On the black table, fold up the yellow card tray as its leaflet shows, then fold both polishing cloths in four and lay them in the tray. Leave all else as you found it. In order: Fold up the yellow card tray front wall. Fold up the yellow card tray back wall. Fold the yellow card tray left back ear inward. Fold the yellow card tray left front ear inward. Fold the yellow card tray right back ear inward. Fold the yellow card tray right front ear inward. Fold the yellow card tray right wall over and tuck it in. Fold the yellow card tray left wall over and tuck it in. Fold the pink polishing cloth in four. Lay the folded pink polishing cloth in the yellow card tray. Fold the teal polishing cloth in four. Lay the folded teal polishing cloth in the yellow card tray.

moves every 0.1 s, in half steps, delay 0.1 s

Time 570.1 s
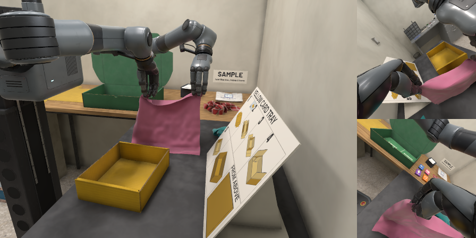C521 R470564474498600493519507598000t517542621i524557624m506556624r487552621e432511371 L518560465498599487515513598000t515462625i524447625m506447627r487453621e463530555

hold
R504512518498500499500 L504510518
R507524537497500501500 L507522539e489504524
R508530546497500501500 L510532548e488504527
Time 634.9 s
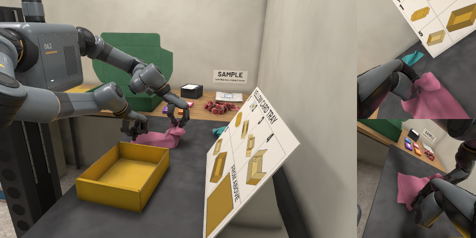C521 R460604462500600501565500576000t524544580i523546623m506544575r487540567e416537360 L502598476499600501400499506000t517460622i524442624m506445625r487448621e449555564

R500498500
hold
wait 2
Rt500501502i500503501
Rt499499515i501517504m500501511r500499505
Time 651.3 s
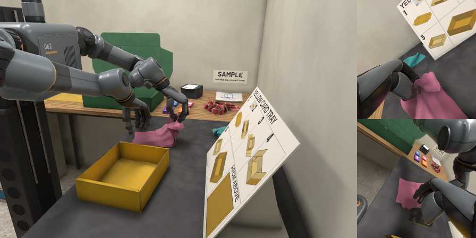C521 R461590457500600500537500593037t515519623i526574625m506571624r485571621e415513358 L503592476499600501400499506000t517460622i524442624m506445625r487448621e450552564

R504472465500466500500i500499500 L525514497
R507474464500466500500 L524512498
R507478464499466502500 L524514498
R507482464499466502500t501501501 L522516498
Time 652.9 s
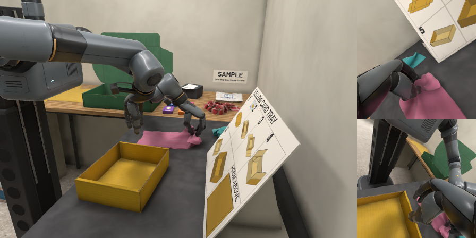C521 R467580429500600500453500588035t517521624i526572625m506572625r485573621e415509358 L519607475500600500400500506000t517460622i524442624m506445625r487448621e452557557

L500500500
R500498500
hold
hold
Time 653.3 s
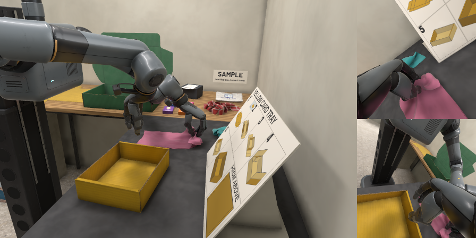C521 R467580429500600500451499587035t517521624i526572625m506572625r485573621e415509358 L519607475500600500400500506000t517460622i524442624m506445625r487448621e452557557

hold
hold
R500500500
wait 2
Lt501496499i500504499m500501499r500498500
R500500500 Lt500505500i500496500m500494499r499492500
Lt500515502i501488501m500486500r498482500
Lt499518502i501486501m500485501r499485500
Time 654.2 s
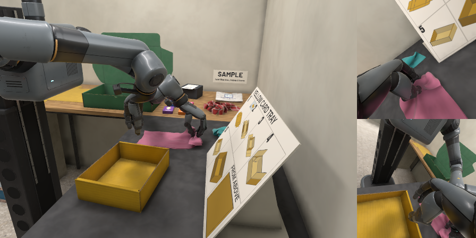C521 R467580429500600500451500587035t517521624i526572625m506572625r485573621e415509358 L519607475500600500400500506010t517465622i525438624m506438624r486440621e452557557

Lr499492500
Lr499494500
hold
hold
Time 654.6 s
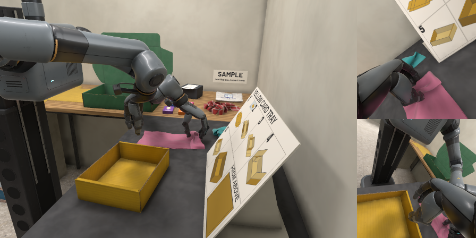C521 R467580429500600500451500587035t517521624i526572625m506572625r485573621e415509358 L519607475500600500400500506033t516478624i526428625m506428625r485428621e452557557

hold
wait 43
L498482499500506500500
L496448500500518500500e507468520
L491436501500526500500
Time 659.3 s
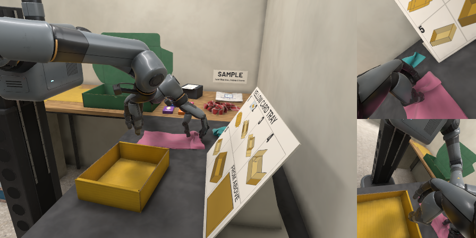C521 R467580429500600500451499587035t517521624i526572625m506572625r485573621e415509358 L519605474500600500400500509034t516478624i526428625m506428625r485427621e453554559

L489452502500530500500
L485472501499532502500
L483478500499532502500
L480482501500532500500
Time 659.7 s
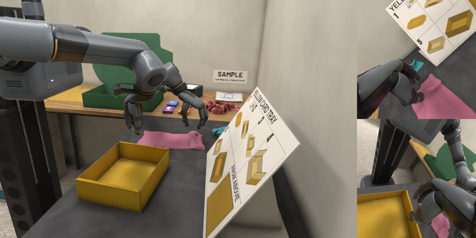C521 R467580429500600500451500587035t517521624i526572625m506572625r485573621e415509358 L516595475500600500405500531034t516478624i526428625m506428625r485427621e452548565

L478484502500532500500
L474486501500532500500
L472488500500532500500
L472490500500534500500
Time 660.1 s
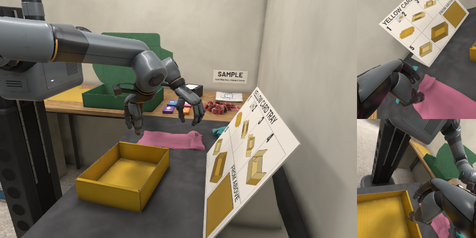C521 R467580429500600500451499587035t517521624i526572625m506572625r485573621e415509358 L511592475501600500415500553034t516478624i526428625m506428625r485427621e450545571

L472492500499534502500
L470494500499534502500
L468494499500532500500
L469496497500532500500e497476514
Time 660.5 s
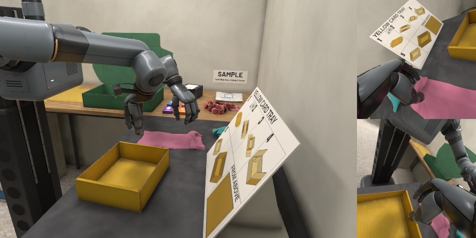C521 R467580429500600500451499587035t517521624i526572625m506572625r485573621e415509358 L505590475500600500431500573034t516478624i526428625m506428625r485427621e448541575

L471498498499534502500
L473500498501534503500
L472500496502532501500
L471502493500532500500
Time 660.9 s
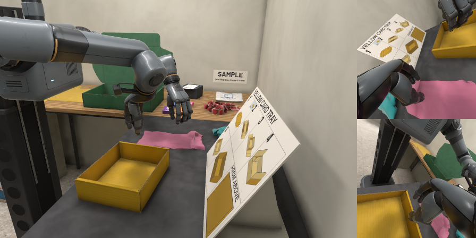C521 R467580429500600500451500587035t517521624i526572625m506572625r485573621e415509358 L499590474500600501451499587034t516478624i526428625m506428625r485427621e448537577

L471504493500532500500
L471504491502532501500
L471504491501532503500
L472506489499530502500
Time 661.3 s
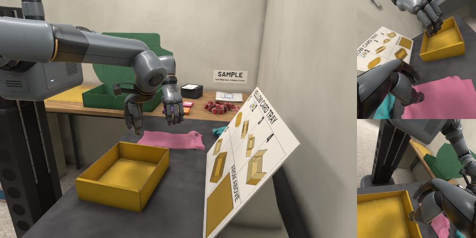C521 R467580429500600500451500587035t517521624i526572625m506572625r485573621e415509358 L493591473501600501473499596034t516478624i526428625m506428625r485427621e449536576

L472506489500530500500
L472508489502530501500
L472508489502528501500
L474508488500528500500
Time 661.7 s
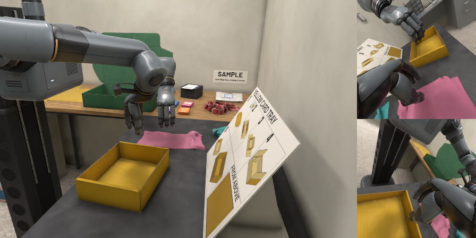C521 R467580429500600500451500587035t517521624i526572625m506572625r485573621e415509358 L487593471500600502496498600034t516478624i526428625m506428625r485427621e450536574

L474508488500528500500
L474508488501526503500
L476508491501524503500
L476510491500524500500
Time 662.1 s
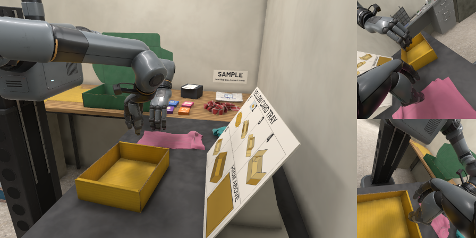C521 R467580429500600500451500587035t517521624i526572625m506572625r485573621e415509358 L481594468500600502516498599034t516478624i526428625m506428625r485427621e452537572

L476512491501524498500
L476516489502522501500
L478518490502522501500
L480518490503520499500
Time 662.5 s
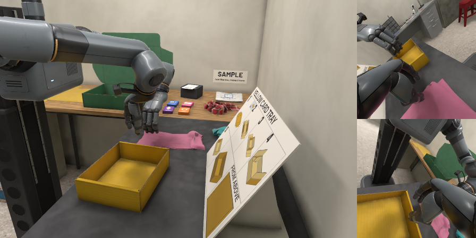C521 R467580429500600500451500587035t517521624i526572625m506572625r485573621e415509358 L476597466501600503530497595034t516478624i526428625m506428625r485427621e453539569

L480518490503518499500e510502485
L486514492500514500500
hold
hold
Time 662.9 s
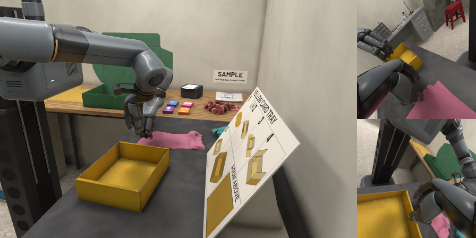C521 R467580429500600500451500587035t517521624i526572625m506572625r485573621e415509358 L473601464502600503544496590034t516478624i526428625m506428625r485427621e455540566

hold
L497508501500502500500t501495499i500502499m500502499r500504500
L496516500500504500500t501491499i500505499m500503499
L496522500500506500500t500497500i500501500m500501500
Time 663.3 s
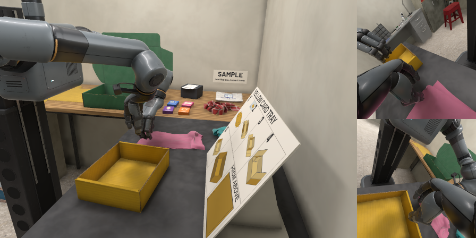C521 R467580429500600500451500587035t517521624i526572625m506572625r485573621e415509358 L472602464501600503545496589028t517474623i526430624m506430624r485430621e455541566

L497522501500506500500t500496499i500502500m500501500
L497524503500506500500t500503500i500500501m500501500
L495524502500506500500i500501500
L496522500499506502500
